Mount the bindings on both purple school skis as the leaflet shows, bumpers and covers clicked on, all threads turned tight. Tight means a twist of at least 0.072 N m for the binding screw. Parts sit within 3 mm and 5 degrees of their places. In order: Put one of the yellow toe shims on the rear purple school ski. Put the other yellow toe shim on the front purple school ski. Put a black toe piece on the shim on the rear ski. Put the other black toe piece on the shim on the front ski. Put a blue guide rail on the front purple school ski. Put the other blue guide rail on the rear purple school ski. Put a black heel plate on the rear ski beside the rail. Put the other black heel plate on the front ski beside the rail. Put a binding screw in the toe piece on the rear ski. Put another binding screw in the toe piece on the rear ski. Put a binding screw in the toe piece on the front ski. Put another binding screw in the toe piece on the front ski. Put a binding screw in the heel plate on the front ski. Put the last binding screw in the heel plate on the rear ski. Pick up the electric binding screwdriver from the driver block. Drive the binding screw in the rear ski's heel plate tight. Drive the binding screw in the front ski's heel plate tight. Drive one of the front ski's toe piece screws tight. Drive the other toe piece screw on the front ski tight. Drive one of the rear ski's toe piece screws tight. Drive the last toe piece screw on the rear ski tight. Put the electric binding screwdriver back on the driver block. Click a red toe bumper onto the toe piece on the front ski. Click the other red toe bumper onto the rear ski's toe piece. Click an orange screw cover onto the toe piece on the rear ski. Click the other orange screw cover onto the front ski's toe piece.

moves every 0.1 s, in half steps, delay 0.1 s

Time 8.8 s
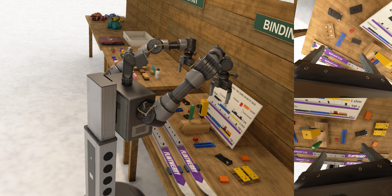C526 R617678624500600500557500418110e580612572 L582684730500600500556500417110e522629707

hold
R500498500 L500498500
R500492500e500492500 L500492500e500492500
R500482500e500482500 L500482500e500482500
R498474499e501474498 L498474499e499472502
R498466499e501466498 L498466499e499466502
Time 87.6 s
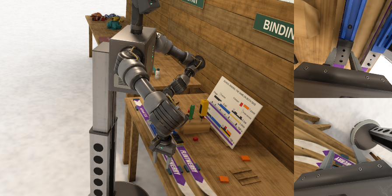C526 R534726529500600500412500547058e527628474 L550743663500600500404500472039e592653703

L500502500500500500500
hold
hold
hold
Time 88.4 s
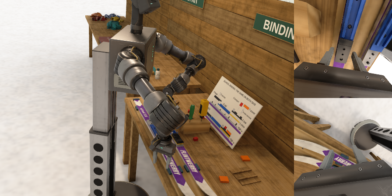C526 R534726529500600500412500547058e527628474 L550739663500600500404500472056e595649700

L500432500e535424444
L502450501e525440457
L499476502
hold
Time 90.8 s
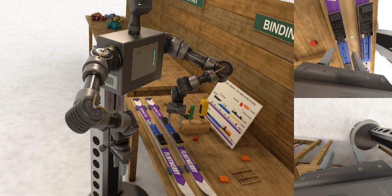C526 R485726516500600500441500581058e455628471 L558726629500600500401500517056e614637636

L492498509 B451498535
R493496508 B443498539
L494498506 B438498541
B435497543
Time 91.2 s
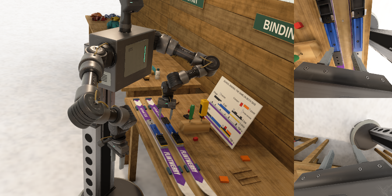C526 R479726529500600500434500575058e453628482 L540726650500600500400500507056e593637663

B438497543
B443498538
B452499530
B463499524
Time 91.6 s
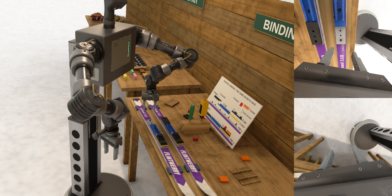C526 R469726544500600500425500566058e449629493 L515726670500600500400500495056e568637689

R502502497 B477499516
L508502495 B490500507
hold
hold
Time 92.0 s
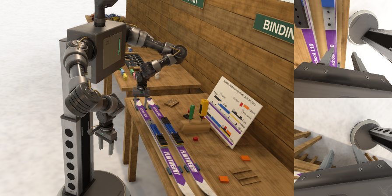C526 R465726548500600500423500563058e448629496 L506726677500600500400500491056e562637695

hold
hold
L500498504500500500506
L518498506500498500500
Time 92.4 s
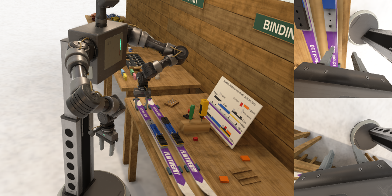C526 R465726548500600500423500563058e448629496 L507726676500600500400500492056e562637695

L542498511500494500500
L577506520500488500500
L604516529500482500500
L622524537500478500500
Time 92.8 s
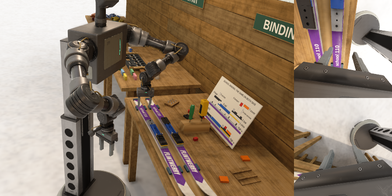C526 R466726548500600500423500563058e448629496 L518727679500600500401500486062e563633716

L628526538498476499500
L634528537498474499500e481478596
L635528535498476499500e484480567
L633526534500478500500
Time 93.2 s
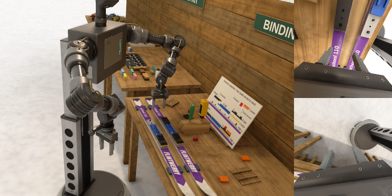C526 R465726548500600500423500563058e448628496 L544732687500600500405500469062e560628736

L634528537500480500500
L633528539498482499500
L633528539499484497500
L628528536501488498500e508510470
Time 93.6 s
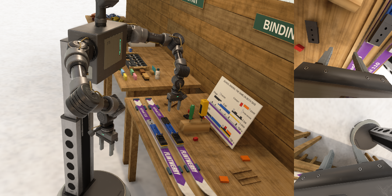C526 R466726548500600500423500563058e448628496 L572738694499600499410499456062e559629739

L617528530501492498500e511514458
L587526521501494498500
L556524515
L525516505
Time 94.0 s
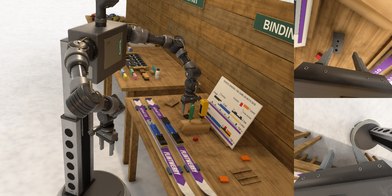C526 R466726548500600500423500563058e448628496 L593743700499600500413499451062e560633731

L508506502
hold
hold
hold
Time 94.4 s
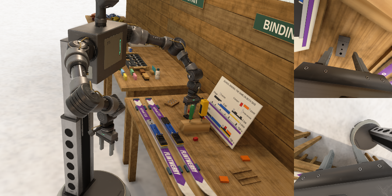C526 R466726548500600500423500563058e448628496 L595745701500600500413500451062e560633730

hold
L502524501
L503546502500498500500
L502554501
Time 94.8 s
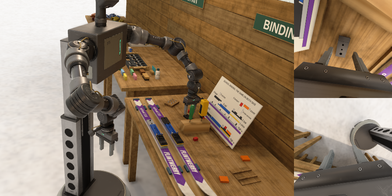C526 R465726548500600500423500563058e448629496 L595748701500600500413500451062e560637728

L503544499
L500528500
hold
hold
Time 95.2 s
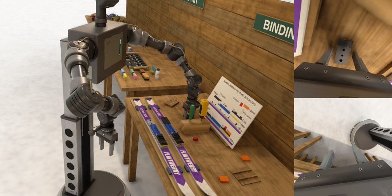C526 R466726548500600500423500563058e448628496 L596756701500600500413500450062e559642725

L499498502500500500470
hold
L502500501
hold
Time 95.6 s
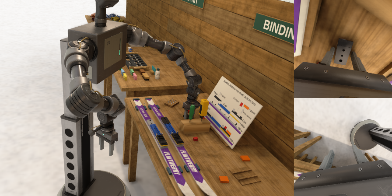C526 R466726548500600500423500563058e448628496 L595755701500600500413500450045e559642725

hold
hold
hold
L500500500500500500490
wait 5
L498486499
L493470496
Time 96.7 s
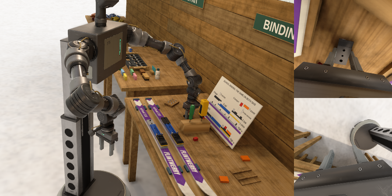C526 R466726548500600500423500563058e448629496 L596755701500600500413500450039e559641725

L474458485
L450456471e504462528
L425456454500502500500e504462525
L406456440500504500500e503468518
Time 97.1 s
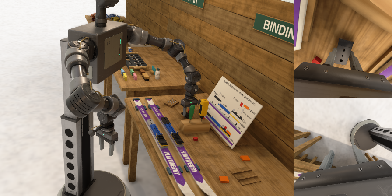C526 R466726548500600500423500563058e448629496 L587746695501600500413501450039e560634731

L393460433499506502500e503480506
L392464432499506502500e506488485
L390470431501508503500
L390474431502510501500
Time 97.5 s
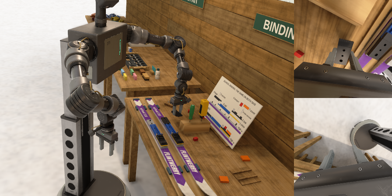C526 R466726548500600500423500563058e448628496 L565739682501600500411500454039e561631729

L388480430500514500500
L388484430499516502500
L387490429499516502500e506520411
L390496431502516501500e505520394
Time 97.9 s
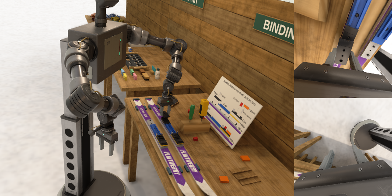C526 R466726548500600500423500563058e448628496 L542735667500600499407500464039e563634716

L405504441502514501500
L422512452500512500500
L450520471
L478524487
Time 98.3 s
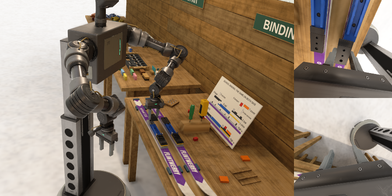C526 R465726548500600500423500563058e448629496 L526737657501600500404501471039e561640699

L494518499
L499508502499502502500
hold
L500500500500500500500
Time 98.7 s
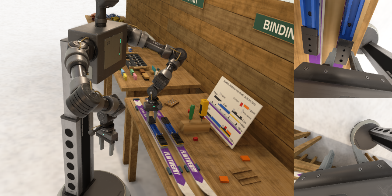C526 R466726548500600500423500563058e448628496 L525740657500600500404500472039e561642699

hold
hold
L501500498
L500498496
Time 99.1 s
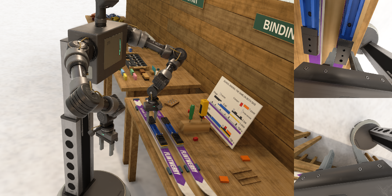C526 R466726548500600500423500563058e448629496 L525740657500600500404500472039e560642698

L501498494
hold
L501504498
L500508500
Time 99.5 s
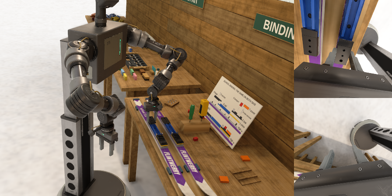C526 R466726548500600500423500563058e448629496 L526740656500600500404500472039e560642698

L499512502
L499512502
L500512500
L500514500
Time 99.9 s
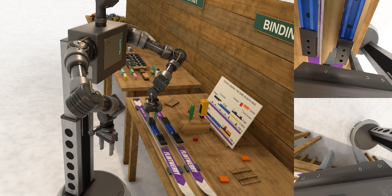C526 R465726548500600500423500563058e448628496 L526741656500600500404500472039e560644698

L500500500
hold
hold
hold
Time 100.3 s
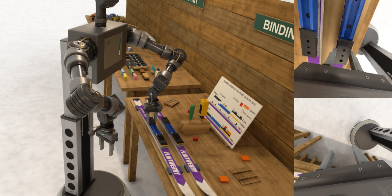C526 R466726548500600500423500563058e448629496 L526741656500600500404500472039e560644698

hold
hold
hold
L500496500
L500490500
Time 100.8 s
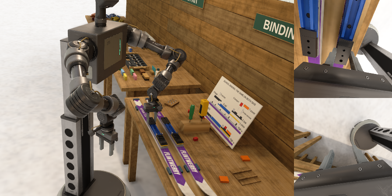C526 R466726548500600500423500563058e448629496 L526741656500600500404500472039e560644698

L500492500
L500502500
L500510500
L500512500
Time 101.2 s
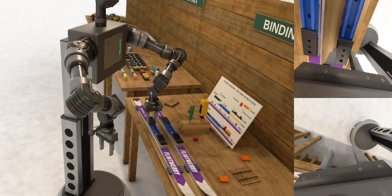C526 R466726548500600500423500563058e448629496 L526740656500600500404500472039e560643698

L500512500
L500514500
L500500500
hold
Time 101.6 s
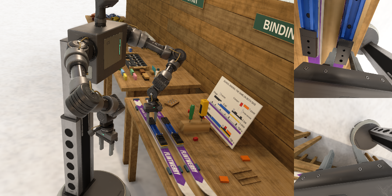C526 R465726548500600500423500563058e448629496 L526741656501600500404501472039e560644698

hold
hold
hold
hold
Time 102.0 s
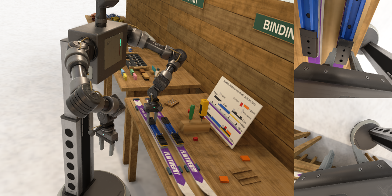C526 R466726548500600500423500563058e448629496 L526741656500600500404500472039e560644698

hold
L499496502
L499492502
L499492502
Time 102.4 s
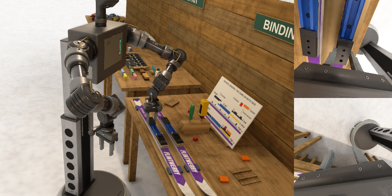C526 R466726548500600500423500563058e448629496 L526741656500600500404500472039e560643698

L499498502
L499506502
L500512500
L500514500
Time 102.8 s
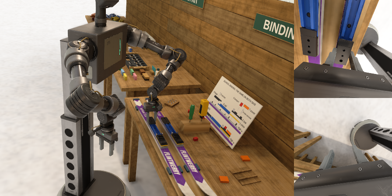C526 R466726548500600500423500563058e448628496 L525741656500600500404500472039e560644698

L500514500
L500516500
L500500500
hold
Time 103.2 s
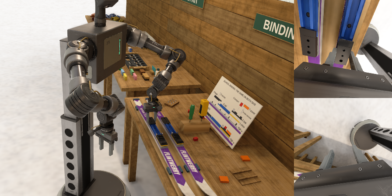C526 R465726548500600500423500563058e448629496 L525741656501600500404501472039e560644698

hold
hold
hold
hold
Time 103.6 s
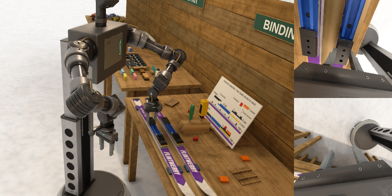C526 R465726548500600500423500563058e448629496 L525741656500600500404500472039e560644698

L500498500
L501494498
L502490497
L502494497
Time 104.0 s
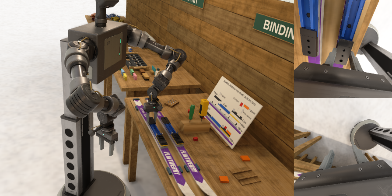C526 R466726548500600500423500563058e448628496 L526740656500600500404500472039e560644698

L501504498
L500510500
L499512502
L500512500
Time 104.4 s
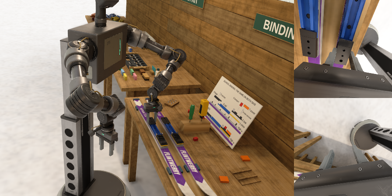C526 R466726548500600500423500563058e448628496 L526741656500600500404500472039e560644698

L500514500
L500500500500500500500
hold
hold
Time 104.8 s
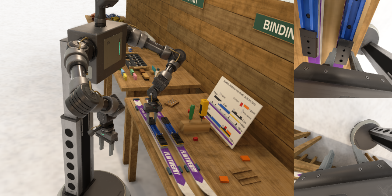C526 R465726548500600500423500563058e448629496 L526741655500600500404500472039e560644698

hold
hold
hold
hold
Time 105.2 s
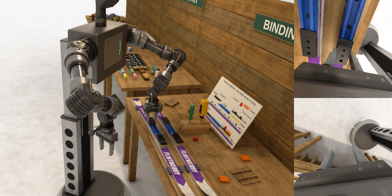C526 R465726548500600500423500563058e448629496 L526741656500600500404500472039e560644698

L502496501
L501492503
L501492503
L499500502
